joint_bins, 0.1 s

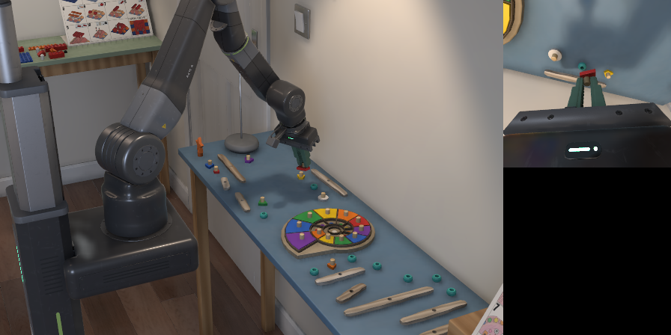R joints -22 45 97 8 18 -14, 571 145 97, 32 17 -93, -48 88 0, 11. Torso joints 481. Base. Camera -278 -1510 981, 35 83 -44, 92 -39 -2

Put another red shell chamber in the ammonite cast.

142 125 131 148 134 83 0 128 128 128 128
